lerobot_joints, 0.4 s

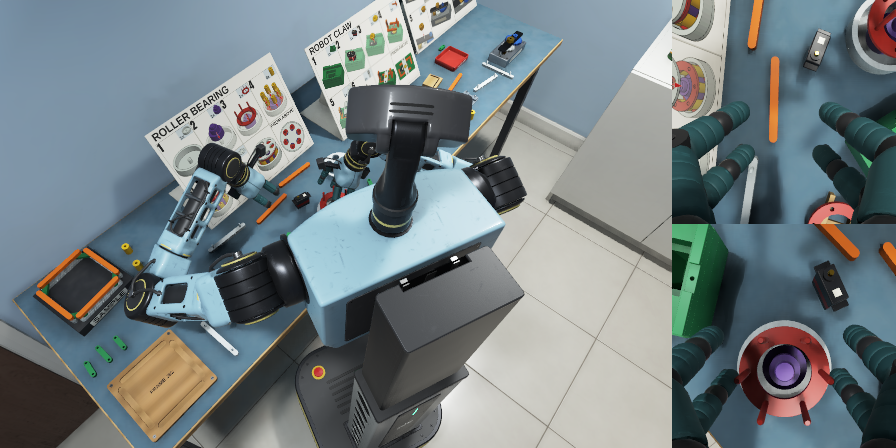R joints 26 34 -43 126 -126 89 -104, 383 -46 91, 12 42 -90, 97 -26 0, 84, tips 19 -50 131, 19 50 131, -19 44 131, -19 -44 131. L joints 34 43 -37 122 62 -90 83, 442 120 130, 20 -36 -91, -87 -49 0, 48, tips 19 32 131, 19 -32 131, -19 -31 131, -19 31 131. Torso joints 698. Base. Camera -254 242 1030, 49 -23 -84, -43 -90 0
{"right_j1.pos": 26.0, "right_j2.pos": 34.4, "right_j3.pos": -43.0, "right_j4.pos": 125.6, "right_j5.pos": -126.3, "right_j6.pos": 89.1, "right_j7.pos": -104.0, "right_grip.pos": 75, "right_thumb_x.pos": 18.6, "right_thumb_y.pos": -50.2, "right_thumb_z.pos": 131.1, "right_index_x.pos": 18.6, "right_index_y.pos": 49.8, "right_index_z.pos": 131.0, "right_middle_x.pos": -18.6, "right_middle_y.pos": 43.7, "right_middle_z.pos": 131.0, "right_ring_x.pos": -18.6, "right_ring_y.pos": -43.7, "right_ring_z.pos": 131.0, "left_j1.pos": 33.7, "left_j2.pos": 43.3, "left_j3.pos": -37.2, "left_j4.pos": 121.8, "left_j5.pos": 62.4, "left_j6.pos": -89.6, "left_j7.pos": 83.2, "left_grip.pos": 43, "left_thumb_x.pos": 18.6, "left_thumb_y.pos": 32.2, "left_thumb_z.pos": 130.7, "left_index_x.pos": 18.6, "left_index_y.pos": -32.0, "left_index_z.pos": 130.9, "left_middle_x.pos": -18.6, "left_middle_y.pos": -31.0, "left_middle_z.pos": 130.9, "left_ring_x.pos": -18.6, "left_ring_y.pos": 30.8, "left_ring_z.pos": 131.3, "t1.pos": 698.1, "forward.pos": 0.0, "left.pos": 0.0, "turn_left.pos": 0.0}

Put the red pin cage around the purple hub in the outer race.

{"right_j1.pos": 23.8, "right_j2.pos": 35.1, "right_j3.pos": -44.7, "right_j4.pos": 123.5, "right_j5.pos": -128.4, "right_j6.pos": 85.2, "right_j7.pos": -106.0, "right_grip.pos": 75, "right_thumb_x.pos": 18.6, "right_thumb_y.pos": -50.1, "right_thumb_z.pos": 130.7, "right_index_x.pos": 18.6, "right_index_y.pos": 50.1, "right_index_z.pos": 131.0, "right_middle_x.pos": -18.6, "right_middle_y.pos": 33.0, "right_middle_z.pos": 130.9, "right_ring_x.pos": -18.6, "right_ring_y.pos": -33.1, "right_ring_z.pos": 130.9, "left_j1.pos": 33.7, "left_j2.pos": 43.3, "left_j3.pos": -37.2, "left_j4.pos": 121.8, "left_j5.pos": 62.3, "left_j6.pos": -89.6, "left_j7.pos": 83.2, "left_grip.pos": 43, "left_thumb_x.pos": 18.6, "left_thumb_y.pos": 32.4, "left_thumb_z.pos": 130.8, "left_index_x.pos": 18.6, "left_index_y.pos": -32.2, "left_index_z.pos": 130.9, "left_middle_x.pos": -18.6, "left_middle_y.pos": -30.8, "left_middle_z.pos": 131.5, "left_ring_x.pos": -18.6, "left_ring_y.pos": 30.8, "left_ring_z.pos": 131.2, "t1.pos": 698.1, "forward.pos": 0.0, "left.pos": 0.0, "turn_left.pos": 0.0}
